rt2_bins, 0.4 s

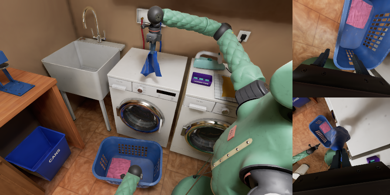R 653 -433 1119, 0 1 -100, -9 -100 -1, 6. L 544 59 390, 4 -19 -98, 27 -94 20, 71. Camera 365 422 1549, 26 -69 -68, -93 -38 3

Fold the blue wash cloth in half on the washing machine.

0 105 55 128 128 128 78 238 128 128 128 128 128 128 90
